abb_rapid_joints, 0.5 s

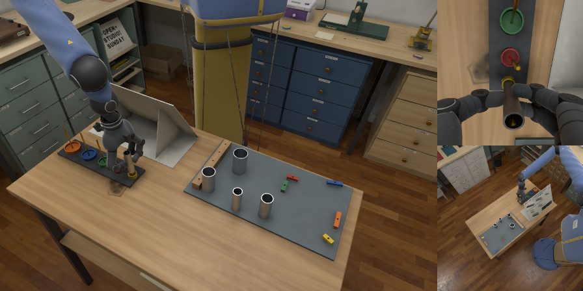R joints 92 75 -123 109 -59 -5 -15, 560 -550 82, -1 8 -100, -72 69 7, 10, tips 0 -19 158, 15 11 159, -15 17 161. Torso joints 921. Base. Camera 1317 -474 853, -68 22 -70, 28 96 3
MoveAbsJ [92.5,75.0,-122.9,108.9,-58.8,-4.7,-15.0], vmax, fine, tool0;
g_MoveTo 10.2;
Set_thumb [0.0,-18.9,158.5];
Set_index [15.2,10.6,159.3];
Set_middle [-15.2,17.0,160.9];
Set_torso [921.4];
Set_base [0.0,0.0,0.0];

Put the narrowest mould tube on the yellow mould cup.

MoveAbsJ [92.0,71.1,-123.4,107.6,-62.5,-5.9,-12.1], vmax, fine, tool0;
g_MoveTo 0.0;
Set_thumb [0.0,-5.0,151.3];
Set_index [15.2,3.7,156.2];
Set_middle [-15.2,-1.0,148.9];
